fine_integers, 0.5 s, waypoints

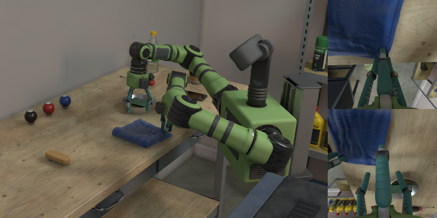R 396 -353 85, 7 7 -99, 97 -23 5, 82. L 293 -249 33, 8 -25 -97, -24 -94 22, 19. Camera 738 1475 894, -22 -89 -40, -97 23 4
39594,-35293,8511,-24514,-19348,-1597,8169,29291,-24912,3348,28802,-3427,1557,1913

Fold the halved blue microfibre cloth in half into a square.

39591,-35288,8516,-24514,-19350,-1596,8169,28712,-24236,3733,28799,-3424,1549,619
